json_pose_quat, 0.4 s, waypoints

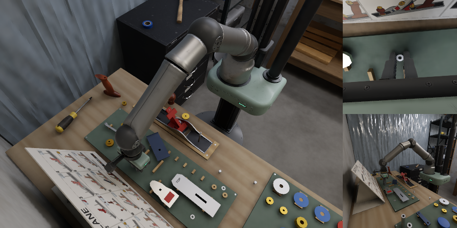R 666 -49 841, 0 0 -100, 0 -100 0, 13. Base. Camera 846 237 1639, -46 -34 -82, -62 78 3
{"arm": {"position": [0.666, -0.049, 0.841], "rotation": [0.000, -1.000, -0.001, -0.001], "gripper": 0.013}, "base": [0.000, 0.000, 0.000]}

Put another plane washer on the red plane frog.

{"arm": {"position": [0.660, -0.049, 0.870], "rotation": [0.001, -1.000, -0.002, -0.001], "gripper": 0.010}, "base": [0.000, 0.001, 0.000]}
